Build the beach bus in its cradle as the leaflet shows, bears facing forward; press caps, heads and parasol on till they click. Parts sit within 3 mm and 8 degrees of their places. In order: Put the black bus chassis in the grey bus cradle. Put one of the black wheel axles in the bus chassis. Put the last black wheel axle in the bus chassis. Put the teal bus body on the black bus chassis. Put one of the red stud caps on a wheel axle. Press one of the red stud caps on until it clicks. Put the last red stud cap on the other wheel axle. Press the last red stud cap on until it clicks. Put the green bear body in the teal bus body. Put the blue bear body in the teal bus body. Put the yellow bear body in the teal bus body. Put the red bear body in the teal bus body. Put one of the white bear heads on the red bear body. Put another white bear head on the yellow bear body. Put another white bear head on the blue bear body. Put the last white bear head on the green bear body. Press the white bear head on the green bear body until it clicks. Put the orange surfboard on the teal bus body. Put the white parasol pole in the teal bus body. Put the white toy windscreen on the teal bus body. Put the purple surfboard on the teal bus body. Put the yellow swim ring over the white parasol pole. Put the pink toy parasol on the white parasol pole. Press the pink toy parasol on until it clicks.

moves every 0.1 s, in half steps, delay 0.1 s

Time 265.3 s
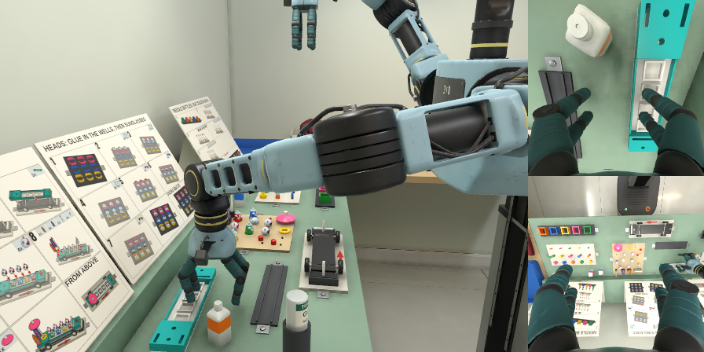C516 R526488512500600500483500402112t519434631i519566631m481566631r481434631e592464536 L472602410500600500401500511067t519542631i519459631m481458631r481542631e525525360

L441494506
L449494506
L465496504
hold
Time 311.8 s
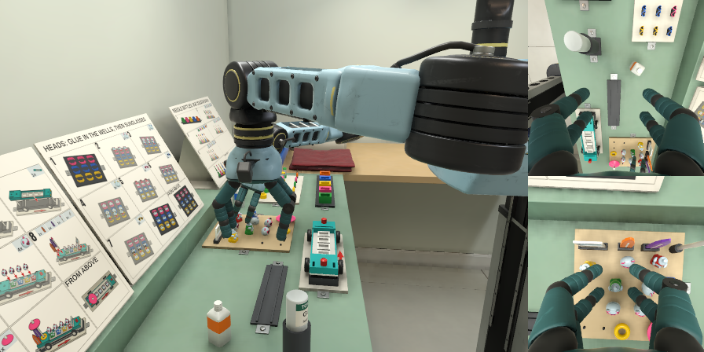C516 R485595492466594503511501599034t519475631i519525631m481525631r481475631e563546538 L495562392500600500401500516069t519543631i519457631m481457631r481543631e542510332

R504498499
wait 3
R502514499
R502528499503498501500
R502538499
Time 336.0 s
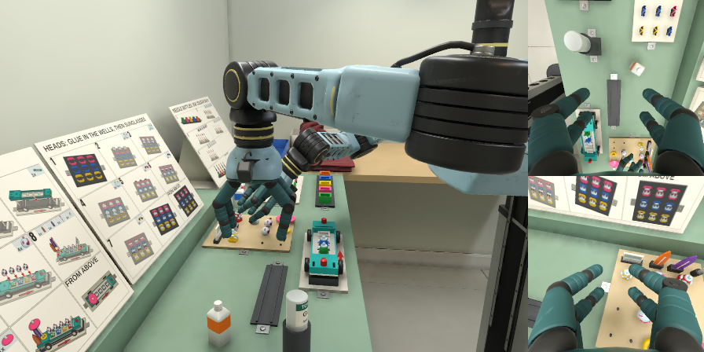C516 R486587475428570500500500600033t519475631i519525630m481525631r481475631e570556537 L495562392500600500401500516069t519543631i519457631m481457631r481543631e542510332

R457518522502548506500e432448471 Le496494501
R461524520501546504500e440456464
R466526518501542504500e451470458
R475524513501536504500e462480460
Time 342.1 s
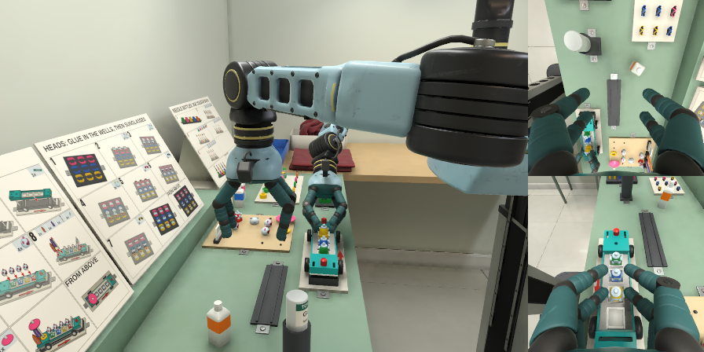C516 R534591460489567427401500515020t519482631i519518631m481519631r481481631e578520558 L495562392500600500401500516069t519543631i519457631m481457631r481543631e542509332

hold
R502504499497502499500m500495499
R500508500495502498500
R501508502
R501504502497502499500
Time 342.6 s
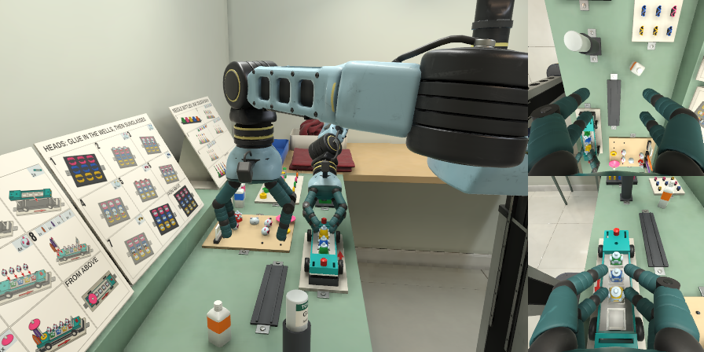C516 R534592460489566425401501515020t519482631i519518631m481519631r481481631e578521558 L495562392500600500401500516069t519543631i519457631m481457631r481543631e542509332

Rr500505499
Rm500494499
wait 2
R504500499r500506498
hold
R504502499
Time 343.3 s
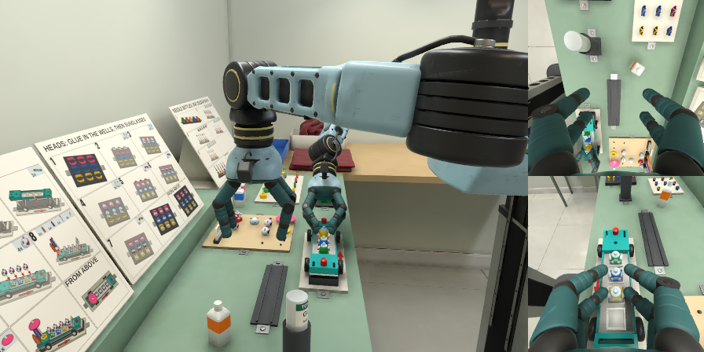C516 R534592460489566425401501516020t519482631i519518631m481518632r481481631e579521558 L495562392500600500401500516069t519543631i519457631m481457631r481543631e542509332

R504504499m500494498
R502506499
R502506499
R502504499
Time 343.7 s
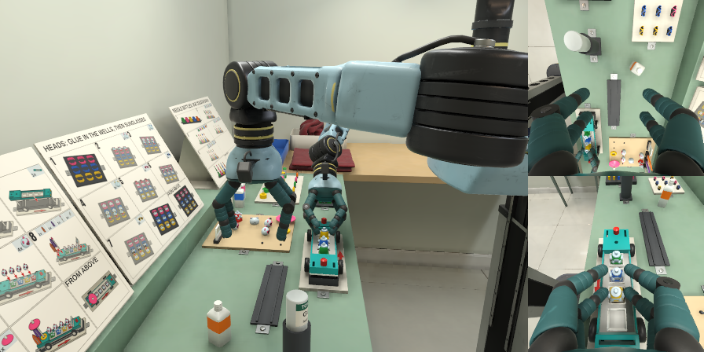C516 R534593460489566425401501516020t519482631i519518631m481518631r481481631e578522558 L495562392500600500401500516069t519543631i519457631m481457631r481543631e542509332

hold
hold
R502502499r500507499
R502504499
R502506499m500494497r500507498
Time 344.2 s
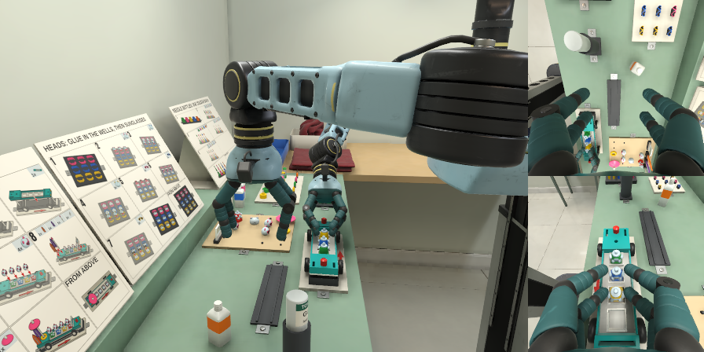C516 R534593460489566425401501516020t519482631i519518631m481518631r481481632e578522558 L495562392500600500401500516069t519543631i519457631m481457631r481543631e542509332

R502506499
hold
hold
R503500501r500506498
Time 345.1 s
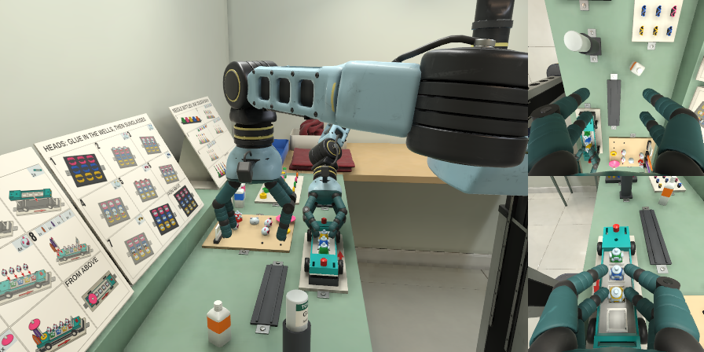C516 R534594460489566425401501516025t519480631i519520631m481519631r481481631e578522558 L495562392500600500401500516069t519543631i519457631m481457631r481543631e542509332

Rm500500499r500499499
Rm500500499r500499499
Rm500501499r500498499
Rm500501500
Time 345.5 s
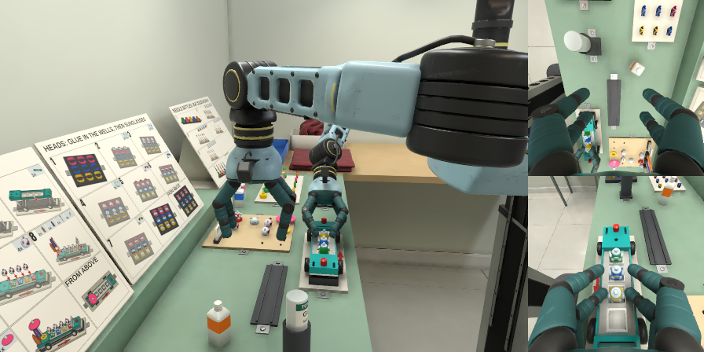C516 R534594460489566425401501516030t519477631i519523631m481520630r481479630e578523558 L495562392500600500401500516069t519543631i519457631m481457631r481543631e542509332

Rm500502501r500498501
Rm500502501r500498501
Rm500502501r500498501
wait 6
R502496499
R502480499
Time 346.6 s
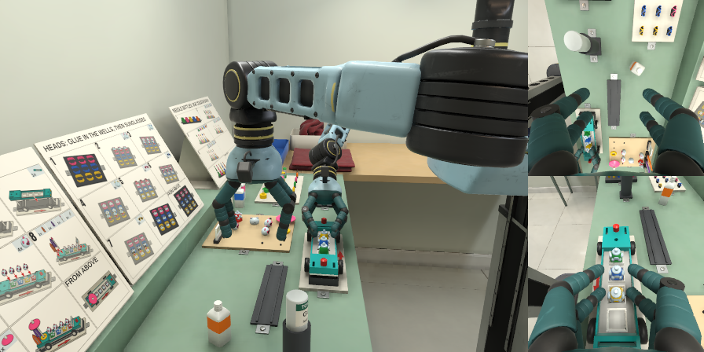C516 R534594460489566425401501516030t519477631i519523631m481523631r481477631e578522558 L495562392500600500401500516069t519543631i519457631m481457631r481543631e542509332

R501462502503500501500
R488452515506504500500
R473454531515508499500i500498499m500499500
R452468551524512496500t500502500i500496499m500496499r500503500
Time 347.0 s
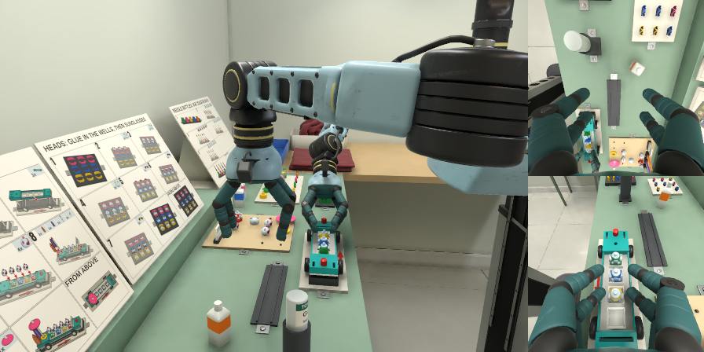C516 R533589462488567427401501517030t519477631i519523631m481523631r481477631e580518559 L495562392500600500401500516069t519543631i519457631m481457631r481543631e542509332

R437480567531516493500t500499500i500499500m500499500r500499500
R425490580537520491500t500502500i500497500m500497500r500503500e481454488
R417494589539522490500t500499500i500501500m500501500r500499500e472456480
R413496595541522490500t500502500i500497500m500497500r500503500e466460476
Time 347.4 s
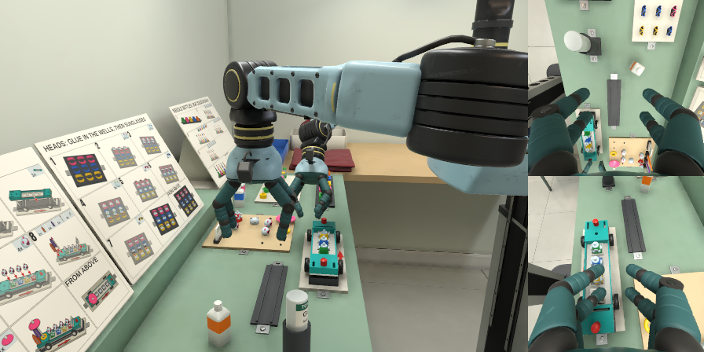C516 R522586473485579441404501526026t519478631i519520631m481520631r481478631e578511557 L495562393500600500401500516069t519543631i519457631m481457631r481543631e542509332

R409496596540522488500t500501500i500501500m500501500r500500501e463466473
R409498596540522486500e456470467
R409498596540524486500r500499500
R409498596541524483500
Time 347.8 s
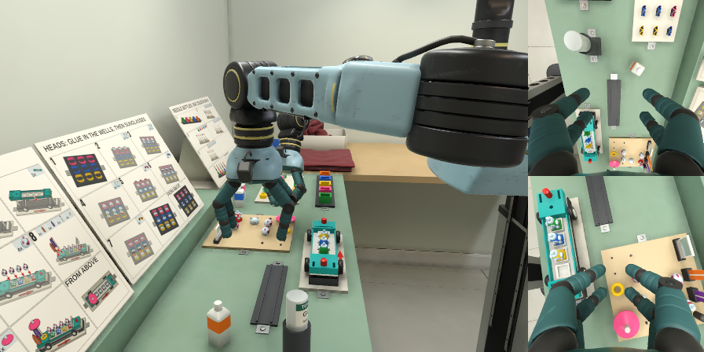C516 R507586490485591462408501538026t519479631i519521631m481521631r481479631e571506553 L495562393500600500401500516069t519543631i519457631m481457631r481543631e542509332

R408498594541522483500
R415508588538522482500
R424520578534520483500
R438534565531518485500
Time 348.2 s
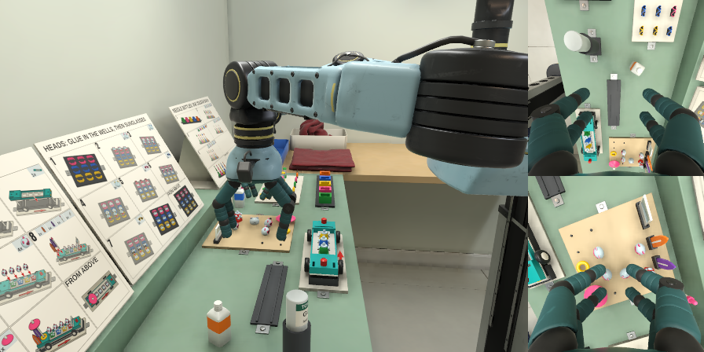C516 R492586506492598484413501550026t519479631i519521631m481521631r481478631e561506543 L495562392500600500401500516069t519543631i519457631m481457631r481543631e542509332

R451544552529516485500
R465548538524514489500
R475544526518510491500
R486530515511506496500
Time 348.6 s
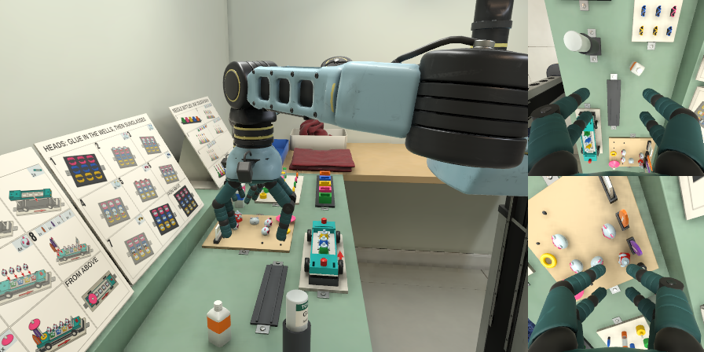C516 R484593515500600499419501558026t519479631i519521631m481521631r481478631e552511534 L495562392500600500401500516069t519543631i519457631m481457631r481543631e542509332

hold
R501506502
hold
hold
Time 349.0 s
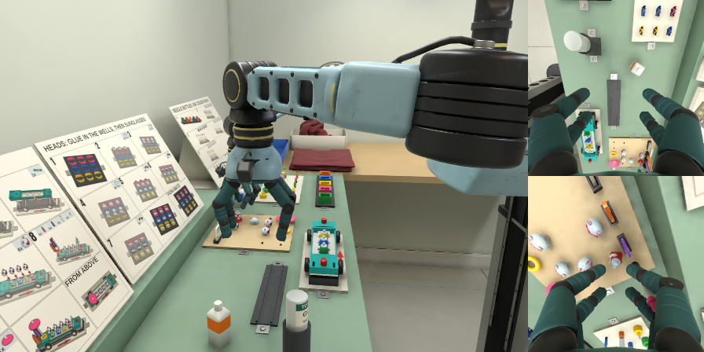C516 R482596516502600503420500560026t519479631i519521631m481521631r481478631e551513532 L495562392500600500401500516069t519543631i519457631m481457631r481543631e542509332

hold
R503514501502500499500
R503528501
R503540501
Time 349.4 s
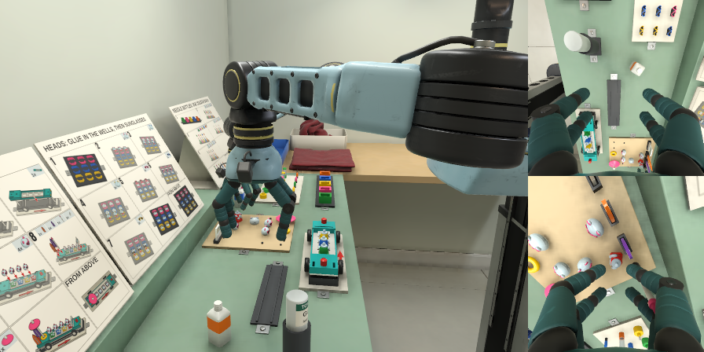C516 R482599516502600504420500560026t519479631i519521631m481521631r481478631e551514531 L495562392500600500401500516069t519543631i519457631m481457631r481543631e542509332

R503538501500502500500
R503528501
hold
hold
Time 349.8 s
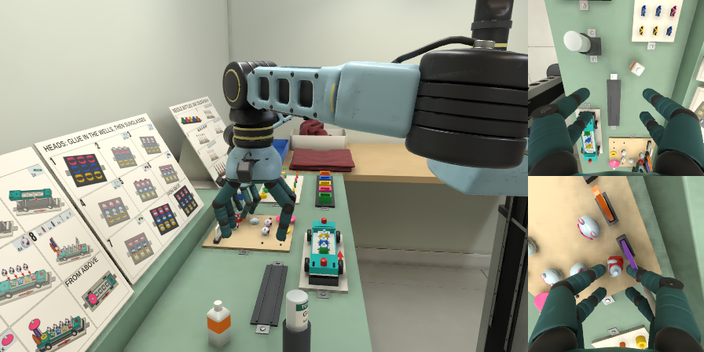C516 R482604516503600503420500560026t519479631i519521631m481521631r481478631e550518530 L495562392500600500401500516069t519543631i519457631m481457631r481543631e542509332

Rt500504500i500495500m500495500r500505500
hold
Rt500504500
Rt500501500i500499500m500499500r500501500
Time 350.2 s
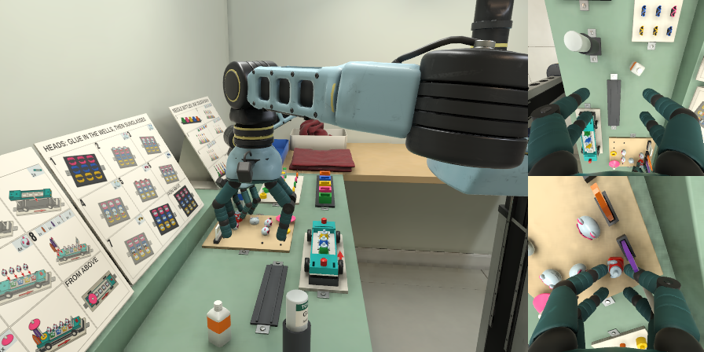C516 R482604516502600503420500560017t519483631i519517631m481517631r481483631e550518530 L495562392500600500401500516069t519543631i519457631m481457631r481543631e542509332

Rt500502500i500497499m500497499r500503499
Ri500498500m500498500r500503500
Ri500497499m500497499r500503499
hold
Rt500502499i500496499m500498499r500502499
Ri500497499r500501500
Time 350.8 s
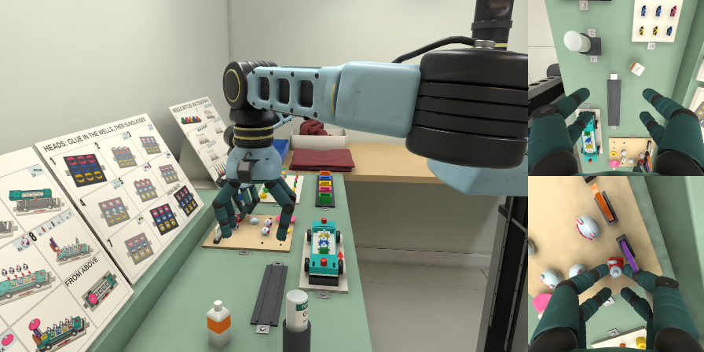C516 R482604516502600504420500560015t519484631i519516631m481514630r481486630e550518530 L495562392500600500401500516069t519543631i519457631m481457631r481543631e542509332

Rm500499500
hold
hold
R502480499500496500500
R502460499500490500500
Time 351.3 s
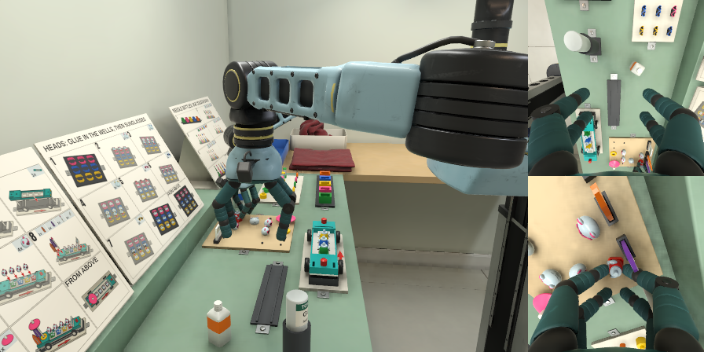C516 R482604516502600504420500560015t519484630i519516631m481513630r481487630e550517530 L495562392500600500401500516069t519543631i519457631m481457631r481543631e542509332

R502432499500482500500
R505414496500472500500
R506406481498464501500
R507412459497458499500
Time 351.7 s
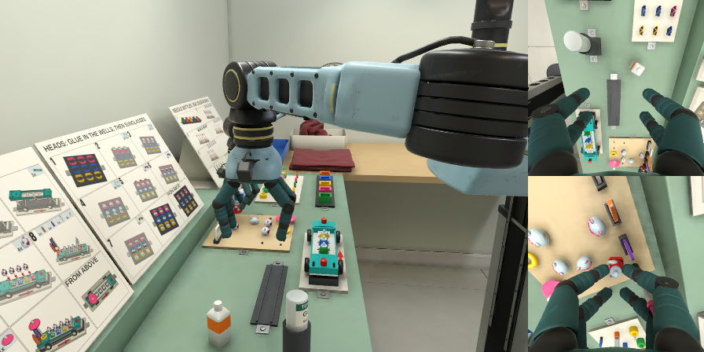C516 R482593516502600504414499551015t519484630i519516631m481513630r481487630e552510533 L495562392500600500401500516069t519543631i519457631m481457631r481543631e542509332

R507436430499456498500
R507462402499454498500
R508486385500454500500
R509506382500456500500
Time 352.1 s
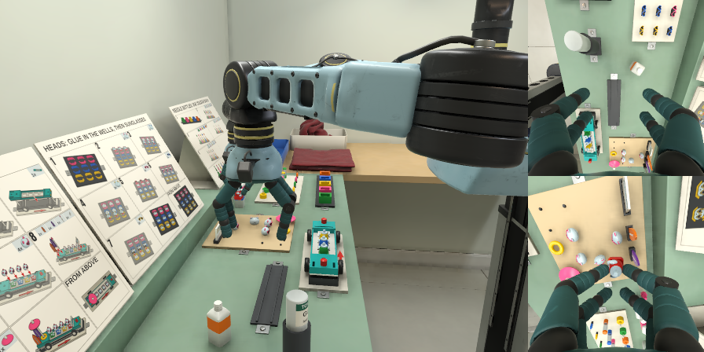C516 R483583504501600504404500527015t519484630i519516631m481513630r481487630e550506529 L495562392500600500401500516069t519543631i519457631m481457631r481543631e542509332

R509528401500458500500
R507546425497460499500
R505564456497462499500
R505572477498466501500
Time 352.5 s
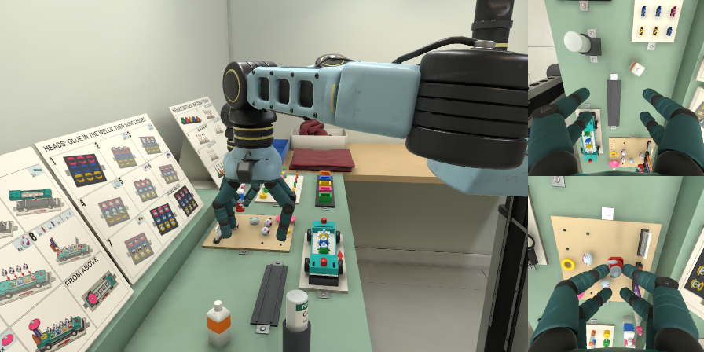C516 R484588488501600504400500503015t519484630i519516631m481513630r481487630e547510522 L495562392500600500401500516069t519543631i519457631m481457631r481543631e542509332

R504570492498474501500
R504558499499480503500
R503536501
R503516501501494502500
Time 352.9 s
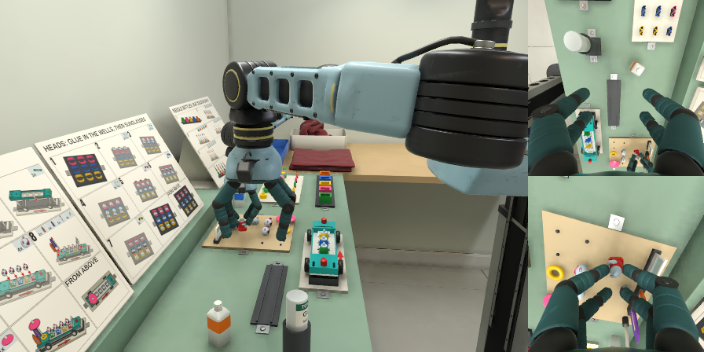C516 R484599486500600503401500487015t519484630i519516631m481513630r481487630e546516520 L495562392500600500401500516069t519543631i519457631m481457631r481543631e542509332

R503504501
hold
hold
R503504501
R503508501501500502500
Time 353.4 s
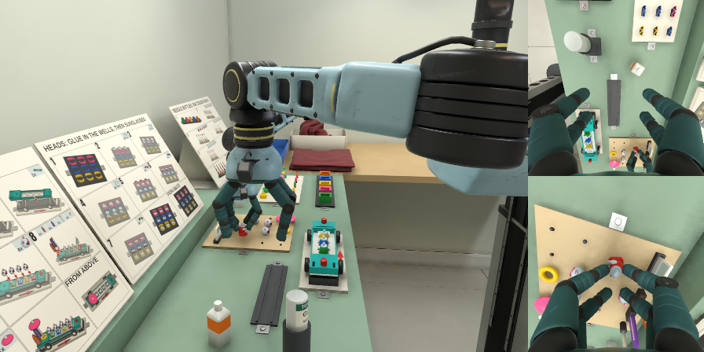C516 R484600486500600504401500486015t519484630i519516631m481513630r481487630e546516520 L495562392500600500401500516069t519543631i519457631m481457631r481543631e542509332

R503510501
R503510501503500501500
R503508501
R503508501
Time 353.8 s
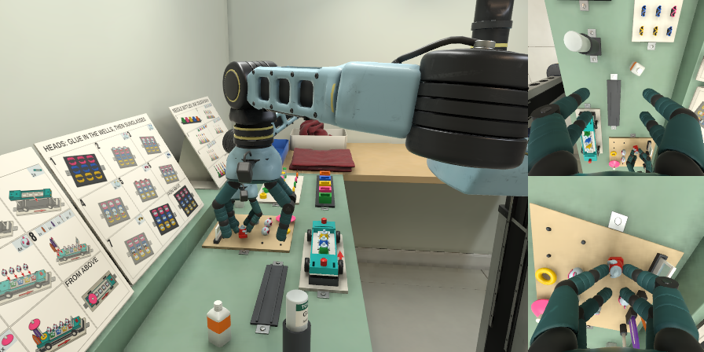C516 R484602486499600504401500486015t519484630i519516631m481513630r481487630e545517520 L495562392500600500401500516069t519543631i519457631m481457631r481543631e542509332

R503508501
R503508501
hold
hold
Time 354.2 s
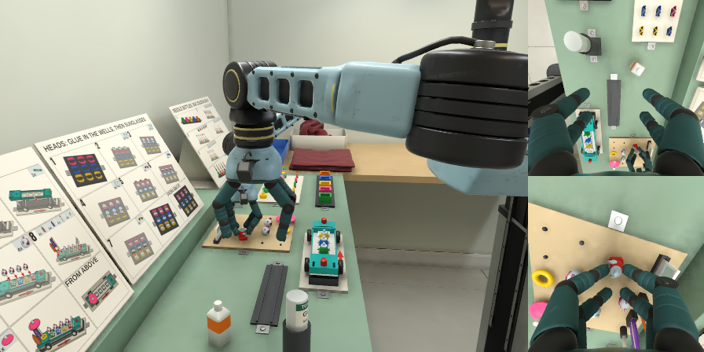C516 R484604486499600505401500486015t519484630i519516631m481513630r481487630e545518519 L495562392500600500401500516069t519543631i519457631m481457631r481543631e542509332

hold
hold
Rt500501500i500498500
Rt499500500i500500501
Rt500498500i500502500m500502500r500498500
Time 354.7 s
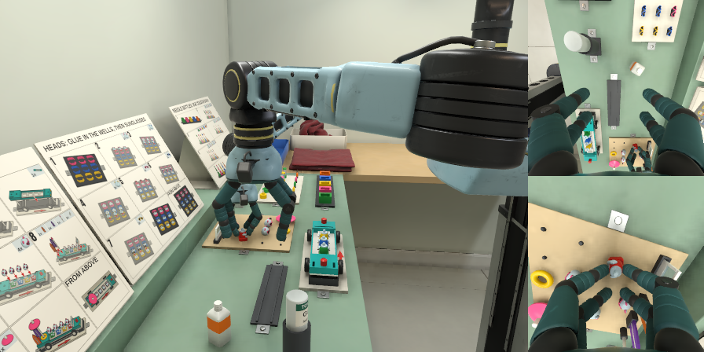C516 R484604486499600505401500486015t519484631i519516631m481513630r481487630e545518519 L495562392500600500401500516069t519543631i519457631m481457631r481543631e542509332

Rt500496500i500504500m500505500r500495500
hold
Ri500503500m500505500r500495500
Rt500498500i500502500m500504501r500496501
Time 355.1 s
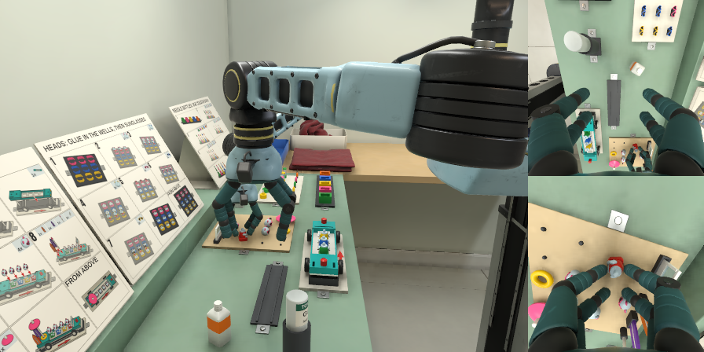C516 R484604486499600505401500486023t518480631i519520631m481518630r481482630e545518519 L495562392500600500401500516069t519543631i519457631m481457631r481543631e542509332

hold
Rm500502501
hold
Rm500501500r500499500
Rm500501500
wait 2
R503480501
R503464501
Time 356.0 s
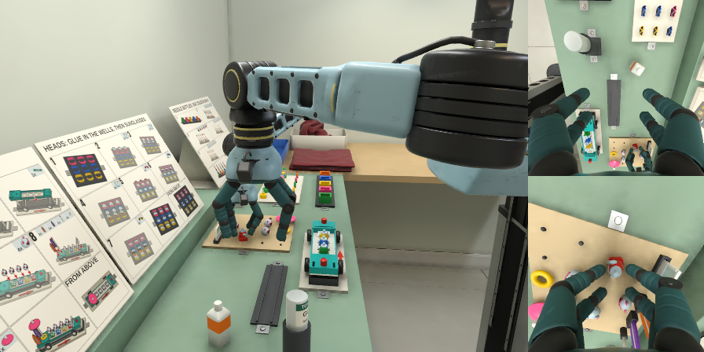C516 R484604486499600505401500486026t518479631i519521631m481521631r481479631e545518519 L495562392500600500401500516069t519543631i519457631m481457631r481543631e542509332

R501460502498508501500
R502470499494518500500t500496500i500504500m500504500r500496500
R500482500491530499500
R500488500489538500500
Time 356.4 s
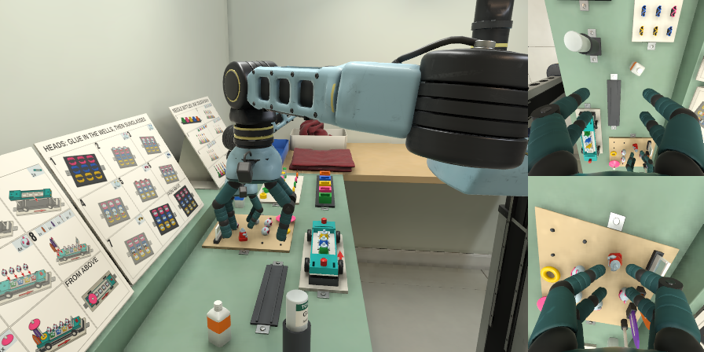C516 R484598486499600503400499492029t518477631i519522631m481523631r481477631e546515521 L495562392500600500401500516069t519543631i519457631m481457631r481543631e542509332

R500490500489544500500
R502490499490546501500i500501500
R502490499488546502500e503490509
R502490499488544502500e504492511
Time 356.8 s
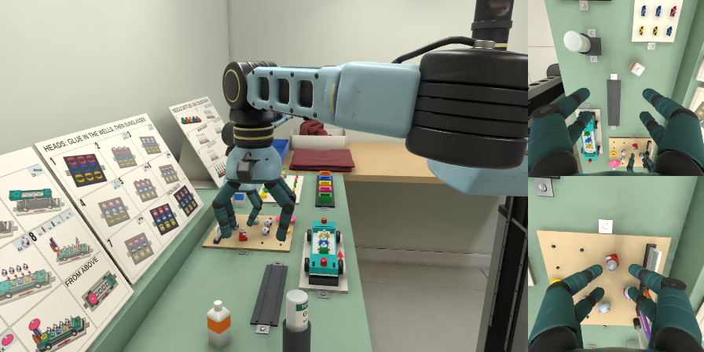C516 R483597485499600497401499517034t518475631i519525631m481525631r481475631e547515523 L495562392500600500401500516069t519543631i519457631m481457631r481543631e542509332

R502492499489544504500
R501494497489544504500
R501494497489544506500
R501494497489544506500
